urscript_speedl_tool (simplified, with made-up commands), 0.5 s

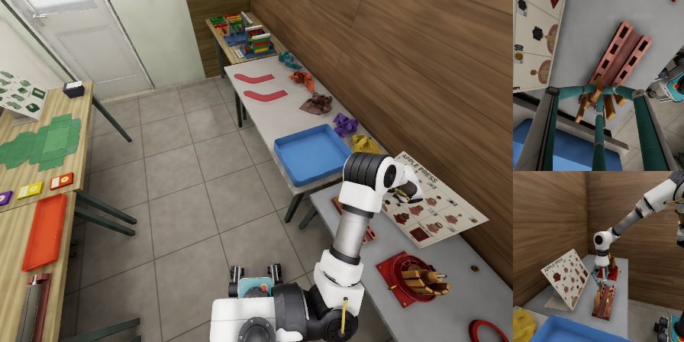R 564 914 354, 0 100 0, -93 0 -37, 6, tips 0 -13 199, 5 6 198, -5 5 197. Base. Camera 1048, 0 85 52, 100 1 0

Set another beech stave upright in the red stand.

speedl(in_tool([0.000, -0.001, -0.138, 0.00, 0.00, 0.00]), a=5)
rq_move(250)
set_thumb([0.000, 0.000, 0.000])
set_index([0.002, -0.003, 0.001])
set_middle([-0.003, -0.003, 0.000])
set_base([0.000, 0.000, 0.000])
